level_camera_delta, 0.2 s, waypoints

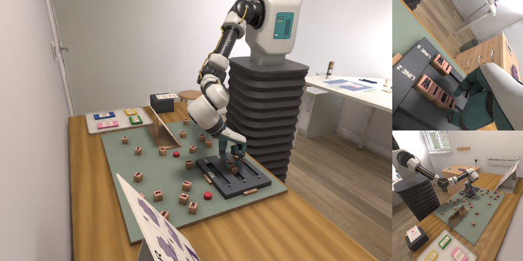R 133 471 722, 12 97 -23, 91 -1 42, 15, tips 15 26 124, 15 66 125, 6 46 63, -10 43 56, -22 41 51. Base. Camera 534, 1 44 90, 100 -2 0

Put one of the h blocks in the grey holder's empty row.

R493486502501503501505t500496500i500504500m500499506r500498504l501498505
